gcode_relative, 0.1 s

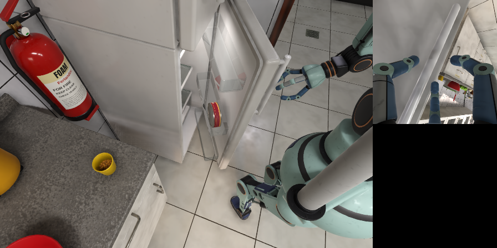R 281 -40 892, 30 76 -58, -93 37 1, 65, tips 0 -41 146, 35 20 147, -35 20 147. Camera -58 523 1510, 47 -21 -86, -41 -91 0

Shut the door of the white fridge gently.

G91 G1 X5.2 Y13.3 Z-2.4 A0.0 B0.0 C0.0 S56.8
M100 (thumb) 0.0 1.1 0.0
M100 (index) -0.9 -1.0 0.0
M100 (middle) 2.0 -1.1 0.0
